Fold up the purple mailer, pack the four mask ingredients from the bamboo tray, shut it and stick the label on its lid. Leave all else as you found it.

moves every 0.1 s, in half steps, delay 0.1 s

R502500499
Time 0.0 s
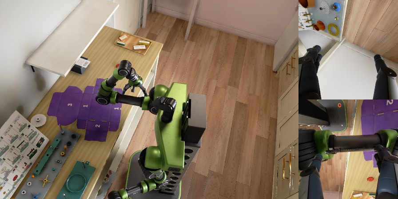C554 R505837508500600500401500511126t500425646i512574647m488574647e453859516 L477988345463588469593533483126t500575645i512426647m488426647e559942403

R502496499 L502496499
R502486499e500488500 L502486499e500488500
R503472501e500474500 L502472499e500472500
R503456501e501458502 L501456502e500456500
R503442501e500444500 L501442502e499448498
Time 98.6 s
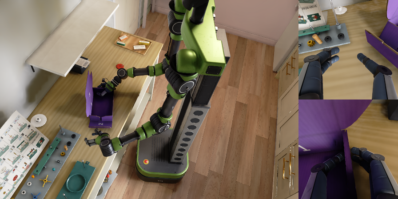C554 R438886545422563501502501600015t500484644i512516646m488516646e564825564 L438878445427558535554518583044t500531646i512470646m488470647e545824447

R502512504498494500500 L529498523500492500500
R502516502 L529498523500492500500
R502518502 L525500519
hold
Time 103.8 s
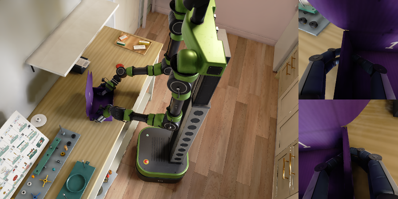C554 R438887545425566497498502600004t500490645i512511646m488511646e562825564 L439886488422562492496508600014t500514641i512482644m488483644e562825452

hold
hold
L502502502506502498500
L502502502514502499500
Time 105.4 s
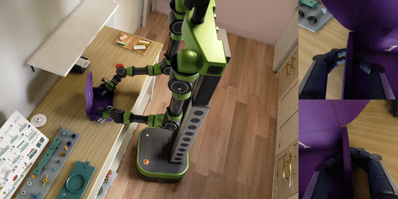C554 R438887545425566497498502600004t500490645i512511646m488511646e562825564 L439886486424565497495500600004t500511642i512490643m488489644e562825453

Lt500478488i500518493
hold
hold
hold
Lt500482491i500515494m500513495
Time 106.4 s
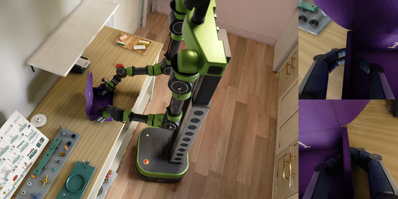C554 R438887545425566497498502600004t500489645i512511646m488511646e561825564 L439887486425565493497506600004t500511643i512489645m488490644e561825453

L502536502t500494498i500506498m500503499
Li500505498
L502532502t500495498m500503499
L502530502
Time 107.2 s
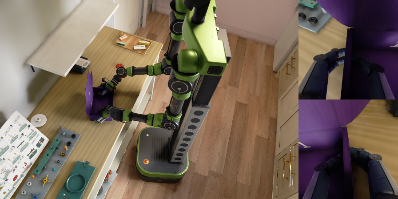C554 R438887545425566497498502600004t500490645i512511646m488511646e562825564 L439888486426567493496507600005t500512643i512489645m488489645e561825453

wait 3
R500510498t500507497i500495498m500495498 L500504502t500497499i500503499m500501499
Rt500499500i500499500m500499500 Lt500500499i500501500m500500499
R500508498t500498500i500501500m500501500 L500502502t500502500i500498500m500498500
R500506500t500497500i500503500m500503500 L500500502t500503500i500497500m500497500
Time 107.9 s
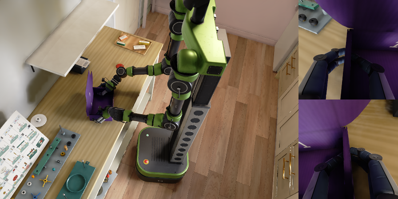C554 R438887545425566497498502600006t500488645i512512646m488512646e562825564 L439887486425566493496507600007t500513643i512488645m488489644e561825453

R500504498t500497500i500504500m500504500 Lt500504500i500496499m500496500
R502498500498498506500t500492500i500508500m500508500 L502494502t500509501i500491500m500491501
R510462500500500500500t500484500i500516500m500516500 L512464502502502500500t500512502i500487501m500487502
R522424501500502492500t500477500i500522500m500522500 L522430501504504492500t500511502m500488502
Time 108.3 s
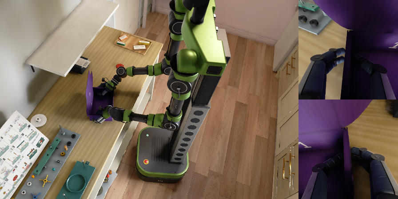C554 R438886545424565497498503600023t500480645i512520646m488520646e563825564 L439886487424565493497507600023t500521644i512480645m488481645e563825452

R532394503501504484500t500476500i500523500m500523500 L530404497504504488500i500492501
R542390508503506480500 L534400493503504484500
R547406522503506480500 L533414481503502484500t500502500m500498500
R553424536503506480500 L529430469503502484500
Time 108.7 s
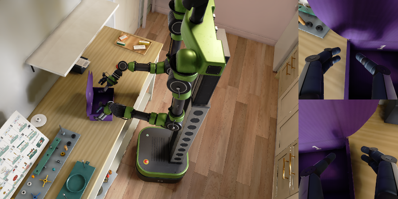C554 R444870546431572499500502600067t500457645i512541647m488542647e569825564 L444871486429571496500505600038t500528645i512473646m488473646e567825451

R562440556503506478500 L528446449503504484500
R571450567503506478500 L531456433505504484500
R558466554 L535462415505504482500
R535482533502502492500 L537466409505504482500
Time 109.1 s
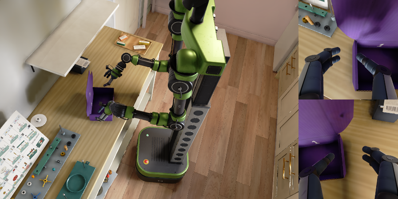C554 R453862555439579502503500600069t500456645i512542646m488543646e573825563 L448864478435576499502502600039t500529645i512472646m488473646e569825452

L527476429503502486500
L516486459
R500500500
hold
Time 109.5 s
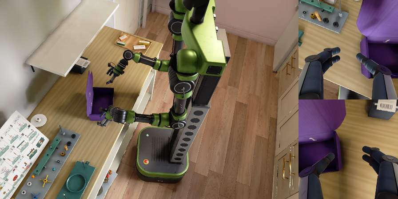C554 R456860557441581502504500600069t500456645i512542646m488543646e575824562 L452860468441581502503500600039t500529645i512472646m488472646e570824454

hold
L502500500
B498496501
B492486505
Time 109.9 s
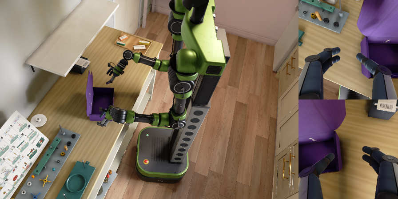C554 R456860557441581502503500600069t500456645i512542646m488543646e575824563 L452860468441581502503500600039t500529645i512472646m488472646e570824455

B484472510
B477459515
R508498512498500500500 B473452517
B473452516
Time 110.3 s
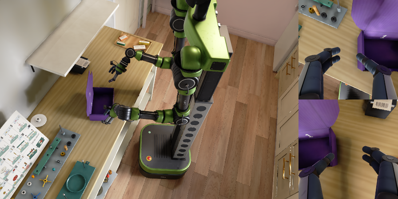C554 R461860564441581501500499600069t500456645i512542646m488543646e579824572 L460861475441581500500500600039t500529645i512472646m488472646e578824464

R502500502 B477460514
B485473510
B494488505
hold
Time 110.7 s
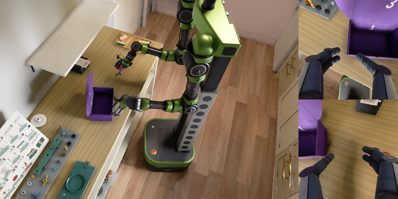C554 R470860577441581498497500600069t500456645i512542646m488543646e587824589 L472859488441580497496501600039t500529645i512472646m488472646e590824481

hold
hold
hold
hold
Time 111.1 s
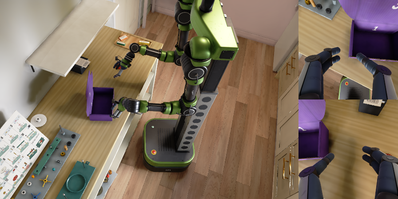C554 R468860574441581499497499600069t500456645i512542646m488543646e586824588 L470861485441581498496500600039t500529645i512472646m488472646e589824480

hold
hold
hold
hold
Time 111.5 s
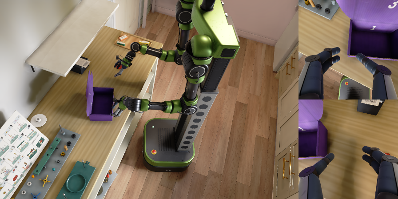C554 R469860576441581498497500600069t500456645i512542646m488543646e586824589 L471860486441581498496500600039t500529645i512472646m488472646e589824481

hold
hold
hold
R502502514494514502500t500496500i500504500m500504500 L483498469500494500500
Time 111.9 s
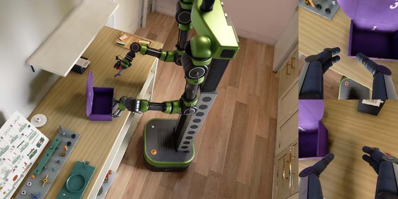C554 R468860575441581498497500600069t500456645i512542646m488543646e586824589 L471860486441581498496500600039t500529645i512472646m488472646e589824481

R497506526488528502500t500488500i500513500m500512500 L462500435500490500500
R497510536482538501500t500480500i500520500m500520500 L447500402500486500500
R495510538480542501500t500475500i500523500m500525500 L447500390500486500500
R497510538480542501500t500481501i500520500m500520500 L451496387500484500500
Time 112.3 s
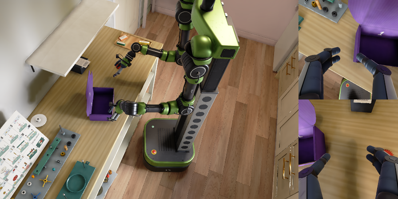C554 R468861579441581501511506599098t500442646i512557647m488557647e588824588 L465860476441581495491500600039t500529645i512472646m488472646e584825481

R499508538480544503500t500488500m500513500 L459494385498484500500
R503508540480544503500t500495500i500506500m500505500 L465490383498484500500
R505508542480544503500t500498499i500502500 L471490389498486500500
R512512556482540497500 L480492417500490500500
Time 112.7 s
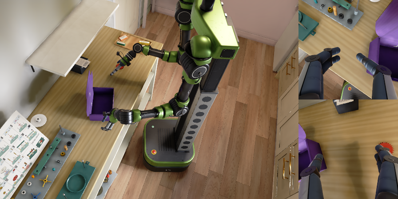C554 R467863586441580506534518592126t500426646i512573647m488574647e591824587 L458860457442581490483500599039t500529645i512472646m488472646e574825478

R522514575482538493500
R537518597482534487500
R551518612482532485500
R561518620484530484500
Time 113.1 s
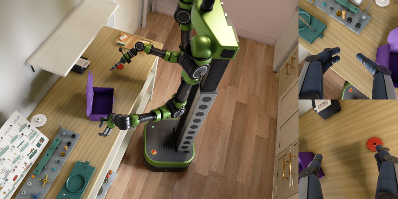C554 R471866598446584510553525581126t500425645i512574647m488574647e594823585 L456859449443581488480500598039t500529645i512472646m488472646e569825475

R562518622485530482500
R562518622485532480500
R562520622485532480500 L502498500
R562520622485532480500
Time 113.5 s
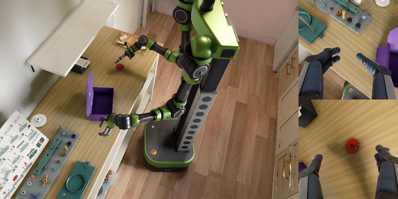C554 R482869620458590510571526566126t500425645i512574647m488574647e590823579 L456859449443581488479500598039t500529645i512472646m488472646e569825475

R562520622485530480500
R562516624487532478500
R562518624487532474500
R562516624489532472500
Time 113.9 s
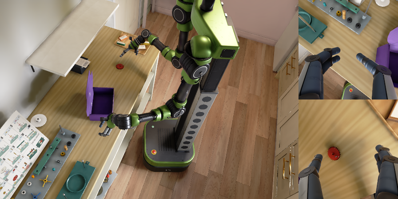C554 R491872637468594508582523552126t500425645i512574647m488574647e584824579 L456859449443581488479500598039t500529645i512472646m488472646e569825475

R562516624489532472500
R562516624489532472500
R562516624489534472500
R560516622489532474500
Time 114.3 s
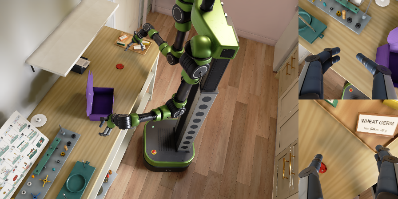C554 R501875657484599505593513535126t500425645i512574647m488574647e575825587 L456859449443581488479500598039t500529645i512472646m488472646e569825475

R559518614489530474500
R545524587493524480500
R530528557494516486500
R515522526
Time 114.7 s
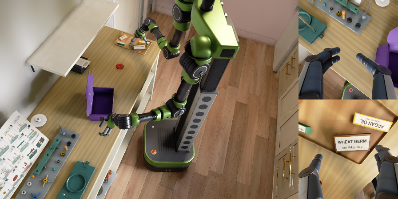C554 R510879674498600501598502520126t500425645i512574647m488574647e568824600 L456859449443581488479500598039t500529645i512472646m488472646e569825475

hold
hold
hold
hold
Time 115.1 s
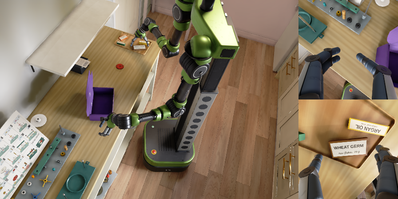C554 R511881677500600500598500517126t500425645i512574647m488574647e567824603 L456859449443581488479500598039t500529645i512472646m488472646e569825475

hold
hold
hold
L502498496
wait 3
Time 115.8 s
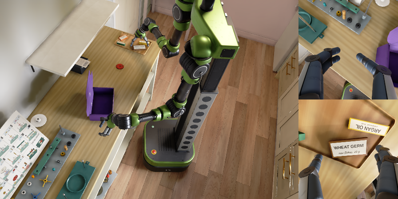C554 R511881677500600500598500517126t500425645i512574647m488574647e567824603 L456859449443581488479500598039t500529645i512472646m488472646e569825475

hold
R504516502t500506500i500495500m500495500
R508532504
R508546504
R506548502t500505500i500496499m500496499
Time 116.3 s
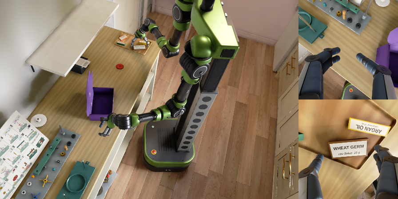C554 R511884677500600500598500517121t500431645i512569647m488569647e567824603 L456859449443581488479500598039t500529645i512472646m488472646e569825475

R504536500t500505500i500496500m500496500
Rt500505500i500495500m500495500
Rt500505500i500495500m500492501
Rt500505500i500495500m500491502
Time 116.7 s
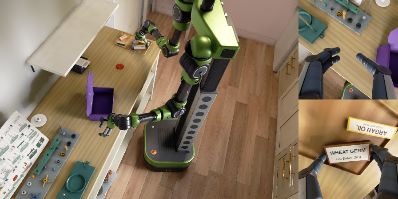C554 R511888677502600501598498517114t500436645i512565647m488570645e567824604 L456859448443581488479500598039t500529645i512472646m488472646e569825475

Rt500502500i500495500m500490502
Rt500499500i500501500m500489502
Rt500499500 L502498502
Rm500488502
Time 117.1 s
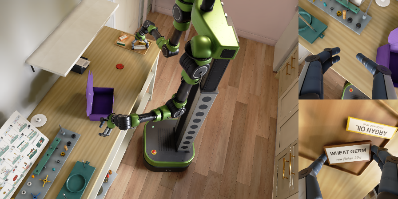C554 R512888677503600500598497517112t500437645i512563646m488569644e567824604 L456859448443581488479500598039t500529645i512472646m488472646e569825475

Rm500487503
hold
R502506498m500486503
R500500498
R500480498
R498450496
R494434486500496508500m500489502
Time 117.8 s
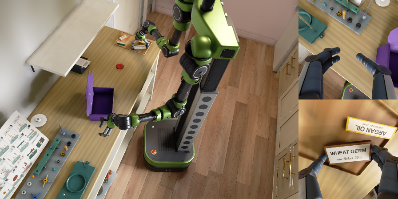C554 R512887677502600500598498518108t500437645i512564646m488560645e567824603 L456859449443581488479500598039t500529645i512472646m488472646e569825475

R487436470502492508500t500506501i500496501m500496501
R476452441502484508500t500510501i500492501m500495501
R459466411502476510500t500506500i500495500m500494500
R447474388502468512500t500504500i500496500
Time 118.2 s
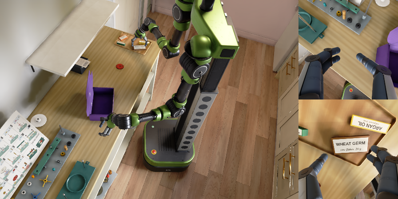C554 R509878672498600501597502523096t500443646i512560647m488553647e569825598 L456859449443581488479500598039t500529645i512472646m488472646e569825475

R440478376502464514500t500504500i500497500m500495500
R438480372502464516500t500504500i500496500m500495500
R438480370502464516500t500504500i500496500m500495501
R438480370502464516500t500504500i500496500m500495500
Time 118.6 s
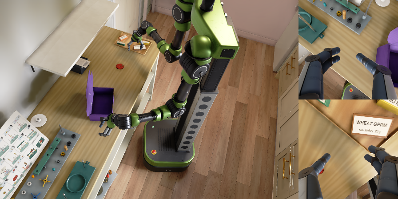C554 R500875655491600501592507539088t500447646i512556647m488547646e572825592 L456859449443581488479500598039t500529645i512472646m488472646e569825475

R438480372502464514500t500504500i500496500m500495500
R436480372502464512500t500504500i500496500m500495500
R436480372504464510500t500504500i500496500m500495500
R436478372504464510500t500504500i500496500m500495500
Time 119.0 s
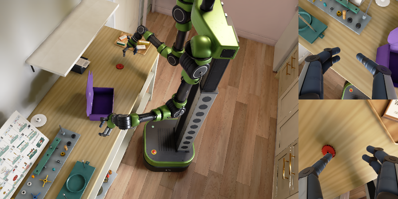C554 R488871631483599500580513559077t500452646i512551647m488541647e578825586 L456859449443581488479500598039t500529645i512472646m488472646e569825475

R436478372506464508500t500505500i500496500m500495500
R436478372506464508500t500505500i500496500m500495500
R436478372506464506500t500505500i500496500m500495500
R436478372506464506500t500505500i500495500m500495500
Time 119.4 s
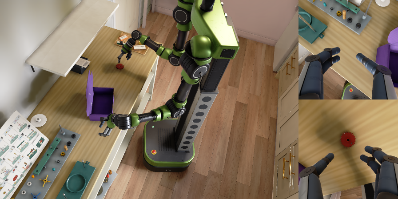C554 R478868613480598500568514572068t500456646i512547647m488536647e579825587 L456859449443581488479500598039t500529645i512472646m488472646e569825475

R436478372506466506500t500505500i500495500m500495500
R434482372504466504500t500505500i500495500m500495500
R434488372504468498500t500505500i500495500m500495500
R434492370502470494500t500505500i500495500m500495500
